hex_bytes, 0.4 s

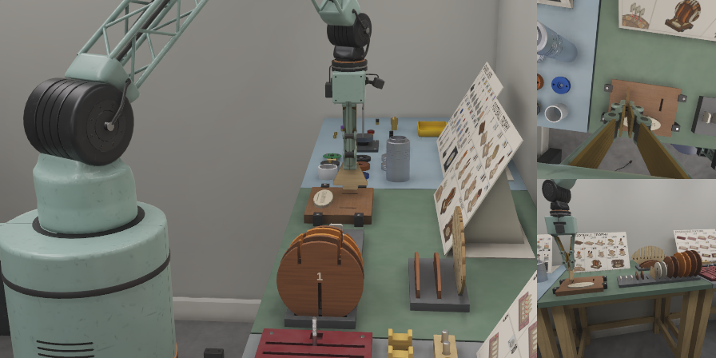R 191 603 2092, 0 100 0, -14 0 -99, 5. Base. Camera 700, -1 29 96, 100 3 0

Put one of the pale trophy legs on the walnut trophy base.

7F07FF8D4800800800FFF800800800
